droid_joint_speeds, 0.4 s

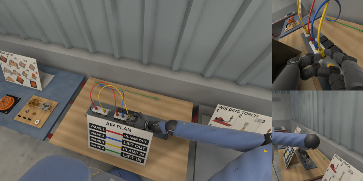R joints 95 47 -124 136 -8 -15 -168, 535 53 89, 16 81 -57, 84 -41 -34, 0, tips 0 0 169, 15 28 178, -15 -24 120. Torso joints 709. Base. Camera 195 -134 1063, 52 19 -84, 33 -94 -1

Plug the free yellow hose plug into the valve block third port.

[-0.04, -0.01, 0.00, -0.02, 0.02, 0.00, -0.03, 1.00, 0.000, 0.000, 0.000, 0.000, 0.000, 0.000, 0.000, 0.000, 0.000, -0.001, 0.000, 0.000, 0.000]
